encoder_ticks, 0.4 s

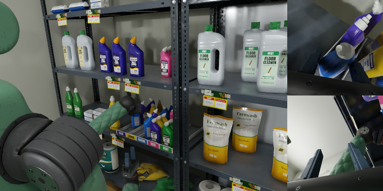R joints 16 -5 -18 68 0 96 -107, 724 -26 -1, 1 0 100, 100 3 -1, 55. L joints 45 8 -33 84 -7 -78 43, 1026 80 98, 79 17 -59, 21 -98 0, 56. Torso joints 693. Base. Camera -236 -583 642, 86 41 -29, 41 -91 -6
2226,1991,1844,2824,2050,3137,831,55,2555,2140,1668,3005,1970,1165,2536,56,693,0,0,2048

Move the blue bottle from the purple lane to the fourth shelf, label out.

2249,2047,1752,2821,2133,3145,1116,55,2513,2162,1673,3142,1964,1079,2529,46,694,0,0,2048
